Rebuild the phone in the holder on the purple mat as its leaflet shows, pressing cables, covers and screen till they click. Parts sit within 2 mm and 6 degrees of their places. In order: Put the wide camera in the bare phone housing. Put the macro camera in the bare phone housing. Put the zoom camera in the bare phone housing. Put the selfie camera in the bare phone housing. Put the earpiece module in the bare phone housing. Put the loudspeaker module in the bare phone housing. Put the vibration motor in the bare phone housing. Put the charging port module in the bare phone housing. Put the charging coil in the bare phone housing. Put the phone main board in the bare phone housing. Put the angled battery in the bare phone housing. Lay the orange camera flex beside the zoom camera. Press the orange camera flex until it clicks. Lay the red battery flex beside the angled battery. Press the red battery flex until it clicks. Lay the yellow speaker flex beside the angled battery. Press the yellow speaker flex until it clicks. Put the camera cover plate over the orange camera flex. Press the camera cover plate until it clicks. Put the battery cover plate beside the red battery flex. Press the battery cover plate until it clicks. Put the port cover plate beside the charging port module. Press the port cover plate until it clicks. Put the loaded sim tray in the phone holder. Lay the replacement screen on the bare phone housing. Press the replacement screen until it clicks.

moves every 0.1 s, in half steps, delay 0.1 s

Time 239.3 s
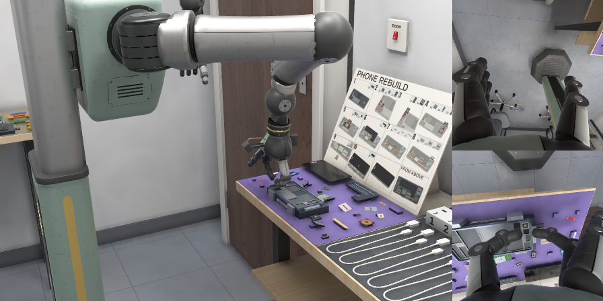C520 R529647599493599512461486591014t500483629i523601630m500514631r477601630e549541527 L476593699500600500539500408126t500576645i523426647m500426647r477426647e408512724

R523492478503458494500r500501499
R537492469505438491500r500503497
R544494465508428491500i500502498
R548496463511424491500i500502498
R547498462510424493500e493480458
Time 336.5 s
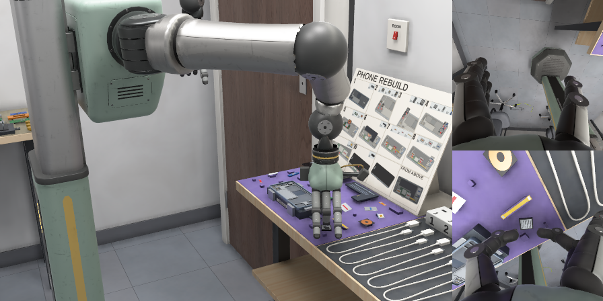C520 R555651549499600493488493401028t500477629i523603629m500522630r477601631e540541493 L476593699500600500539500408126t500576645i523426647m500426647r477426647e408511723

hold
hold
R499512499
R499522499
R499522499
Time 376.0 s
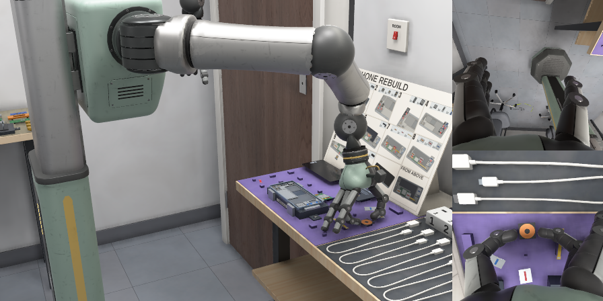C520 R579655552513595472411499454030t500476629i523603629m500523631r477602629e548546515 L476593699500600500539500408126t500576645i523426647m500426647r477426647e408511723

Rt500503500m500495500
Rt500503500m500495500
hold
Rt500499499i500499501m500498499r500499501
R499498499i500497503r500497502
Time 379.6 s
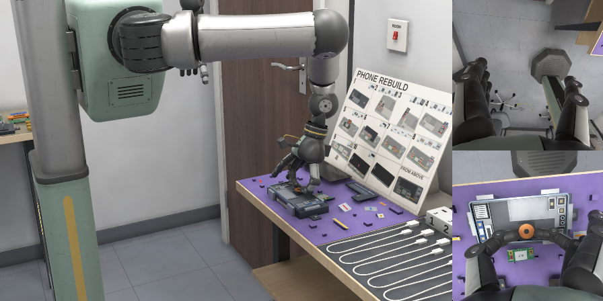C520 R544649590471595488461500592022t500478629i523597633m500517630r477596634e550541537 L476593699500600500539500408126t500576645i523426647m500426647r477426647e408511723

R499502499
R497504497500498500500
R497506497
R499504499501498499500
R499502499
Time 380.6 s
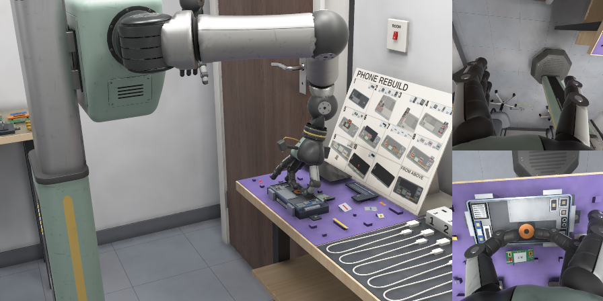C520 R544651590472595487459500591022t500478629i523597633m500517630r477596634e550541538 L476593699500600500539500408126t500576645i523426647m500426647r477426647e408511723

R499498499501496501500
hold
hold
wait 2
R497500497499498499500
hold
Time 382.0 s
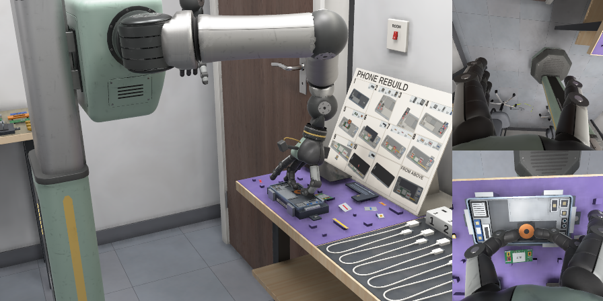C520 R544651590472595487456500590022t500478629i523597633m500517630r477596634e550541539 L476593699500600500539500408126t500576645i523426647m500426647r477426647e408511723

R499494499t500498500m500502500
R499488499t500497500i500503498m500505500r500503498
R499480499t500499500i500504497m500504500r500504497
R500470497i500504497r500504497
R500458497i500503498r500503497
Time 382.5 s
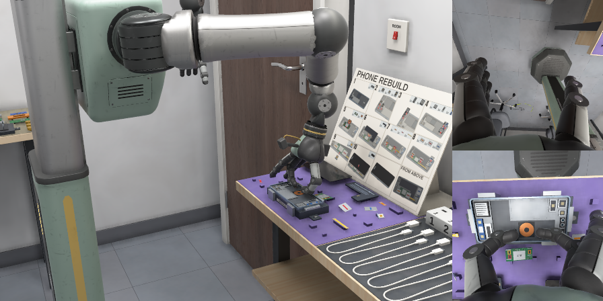C520 R544649590472595487456500590028t500476629i523599632m500521631r477599632e550540538 L476593699500600500539500408126t500576645i523426647m500426647r477426647e408511723

R497454497i500502498r500503498
R497468497
hold
hold
Ri500502498
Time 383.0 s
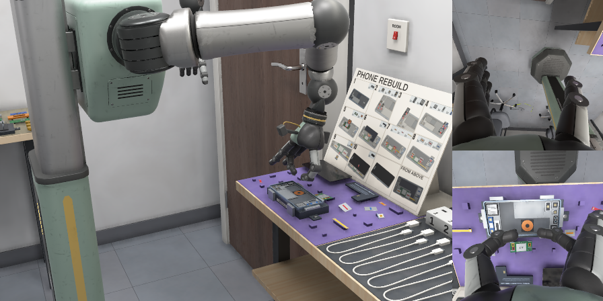C520 R543640590472595487456500590029t500476629i523599633m500522631r477603629e549535536 L475593699500600500539500408126t500576645i523426647m500426647r477426647e408511723

R501498499500494500500t500498500m500502500
R504498498503468497500t500495500i500502498m500505500
R508498500507440496500t500491501m500508500
R510498501508426497500t500489504i500502498m500510503e494470536
R510498501508422497500i500503497m500508504
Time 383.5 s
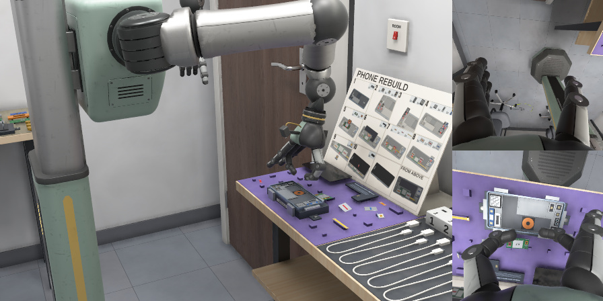C520 R545640590477596483436498577037t500472629i523596635m500527631r477603629e549533540 L476593699500600500539500408126t500576645i523426647m500426647r477426647e408511723

R511498500508422500500m500505503
R510500498508424500500i500505496
R511502497508424500500
R510502498509424503500
R511502500507424504500i500504496e500494500
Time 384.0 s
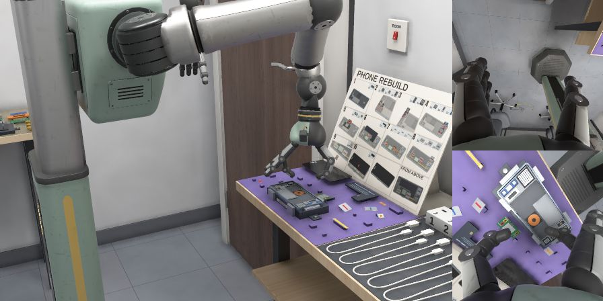C520 R548641590492598479401495514053t500464633i523598633m500534634r477603629e548527545 L476593699500600500539500408126t500576645i523426647m500426647r477426647e408511723

R511502500509424505500i500503497e501500493
R511504497507424507500i500503497e500496494
R513502498506424505500i500503498e502506489
R511502500504424507500e503508491
R511506497503424508500i500503497e501504496
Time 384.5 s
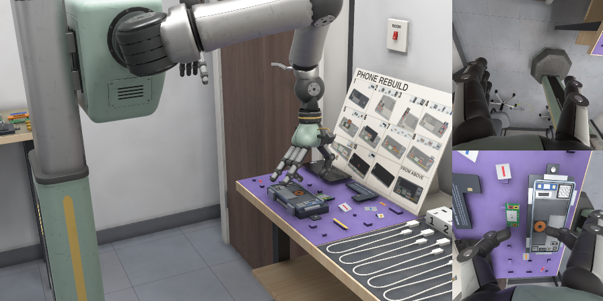C520 R552642591500599484417491444053t500464633i523600632m500534634r477603629e548526543 L476593699500600500539500408126t500576645i523426647m500426647r477426647e408511723

R513506498502424507500e503510494
R513508498500424508500e503510494
R513510498500424508500e503514494
R513510498499424507500e501512501
R510514498497424509500e502516507
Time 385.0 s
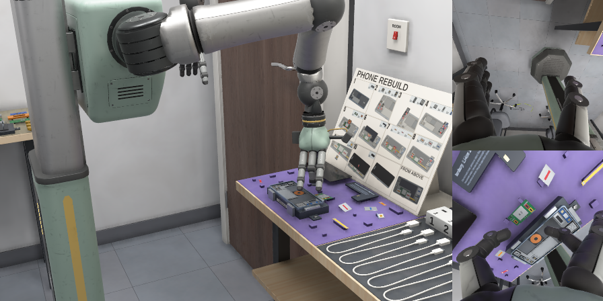C520 R556644591503599486476487404053t500464633i523602629m500534634r477603629e548528542 L476593699500600500539500408126t500576645i523426647m500426647r477426647e408511723

R511518500496426507500e502522510
R510526498496440504500e502522510
R504528498497458503500e500516514
R501516499499480501500
R500504497500494500500
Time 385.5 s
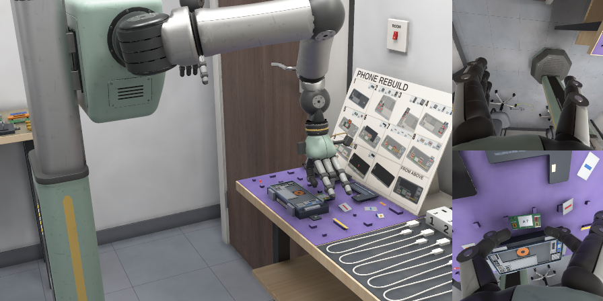C520 R559650591505599485535484408053t500464633i523603629m500534634r477603629e549532544 L476593699500600500539500408126t500576645i523426647m500426647r477426647e408511723

hold
hold
R499510499
R499520499e503526497
R498520496e503534494
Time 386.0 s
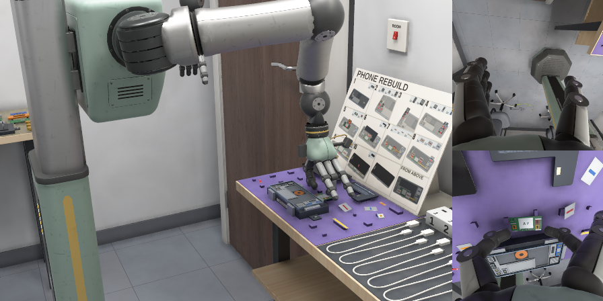C520 R559652591506599485537484409053t500464633i523603629m500534634r477603629e549533545 L475593699500600500539500408126t500576645i523426647m500426647r477426647e408511723

R501514496e503522494
R500506497e501510499
hold
R500502497500502500500
Rt500499501
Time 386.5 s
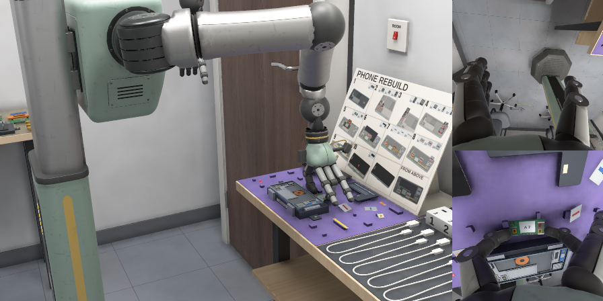C520 R559655591506599486538485409053t500464632i523603629m500534634r477603629e549538543 L475593699500600500539500408126t500576645i523426647m500426647r477426647e408511723

Rt500501499m500499498
Rt500502499m500499500
Rt500503500i500497503m500495499r500498502
Rt500503500i500494505r500495504
R498498496i500494505m500496499r500494505
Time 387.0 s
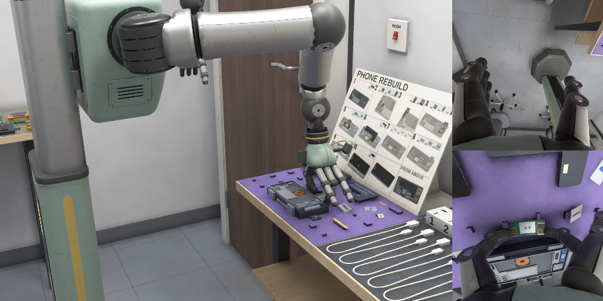C520 R559655591505599486537485408049t500466631i523602629m500533634r477602629e549538543 L476593699500600500539500408126t500576645i523426647m500426647r477426647e408511723

Ri500494505r500495504
Ri500494505r500494505
Ri500494504m500498499r500494504
Rt500502499i500498501r500496503
hold
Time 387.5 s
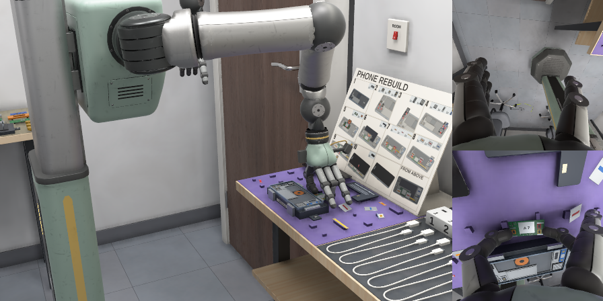C520 R559655591505599486537485408047t500467631i523593637m500531633r477593637e549538543 L476593699500600500539500408126t500576645i523426647m500426647r477426647e408511723

Ri500497502m500498499r500498501
R499496499i500495503r500499501
R499490499r500499501
R499486499m500498499
R499484499i500498501r500502498
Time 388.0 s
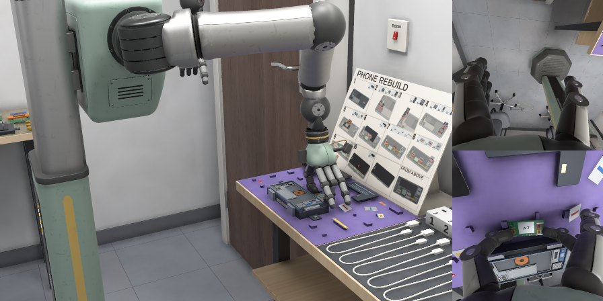C520 R559654591505599486537485408045t500467630i523588640m500530633r477591638e549537543 L476593699500600500539500408126t500576645i523426647m500426647r477426647e408511723

R499480499t500501499
R500480497
hold
R499496499
hold
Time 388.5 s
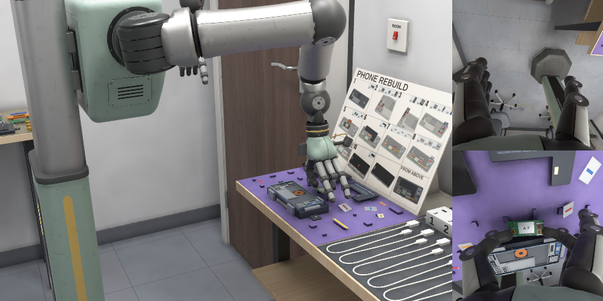C520 R559650591506599486537485408046t500467630i523586641m500530632r477589640e549535542 L475593699500600500539500408126t500576645i523426647m500426647r477426647e408511723

hold
R484486496
R466474493504498501500
R449476487506498503500
R436484484506498503500
R434494485506498503500
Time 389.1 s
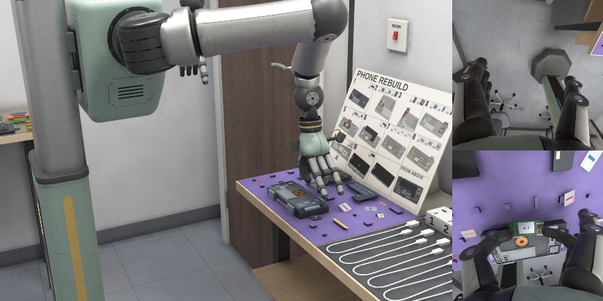C520 R552646590505599488538487408046t500467630i523586641m500531632r477589640e549532538 L476593699500600500539500408126t500576645i523426647m500426647r477426647e408511723

R439498489506500503500
R447502489504500504500
R457506490503498503500
R470508491
R480508495501500501500
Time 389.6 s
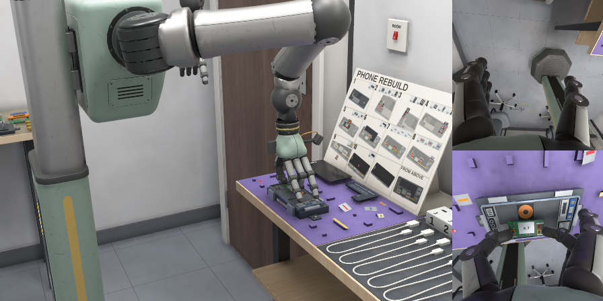C520 R537646587503600492539492408046t500467630i523586641m500531632r477589640e549533533 L476593699500600500539500408126t500576645i523426647m500426647r477426647e408511723

R491506497
hold
hold
hold
R499502499
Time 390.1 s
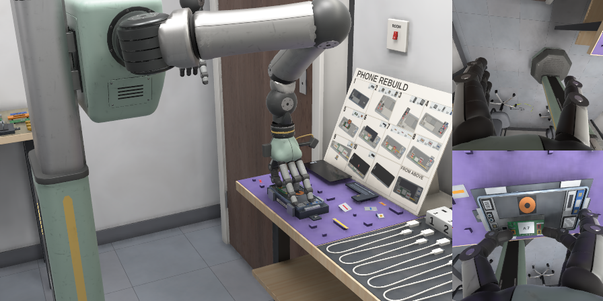C520 R535648587502600493539493408046t500467630i523586641m500531632r477589640e549535533 L476593699500600500539500408126t500576645i523426647m500426647r477426647e408511723

R499504499
R497506497501500499500
R498506496
hold
hold
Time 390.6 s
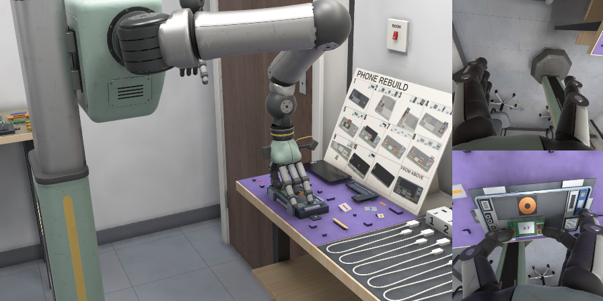C520 R535649586503600493539493408046t500467630i523586641m500531632r477589640e550536533 L476593699500600500539500408126t500576645i523426647m500426647r477426647e408511723

hold
hold
R500500500
R500502500501500501500
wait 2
Rr500504497
Rt500500501i500503498m500499500
